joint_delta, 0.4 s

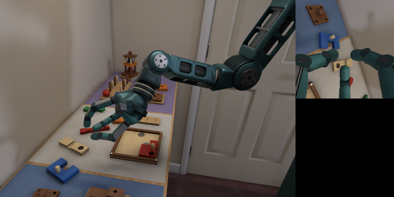R joints -68 20 84 33 -73 45, 255 563 149, 36 75 -56, 90 -12 42, 25, tips 0 -21 153, 18 10 152, -18 10 153. Torso joints 811. Base. Camera -199 695 477, 74 -49 -45, -54 -84 4

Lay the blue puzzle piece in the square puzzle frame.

R467600384458555564499i500500500m500500500 B500500500
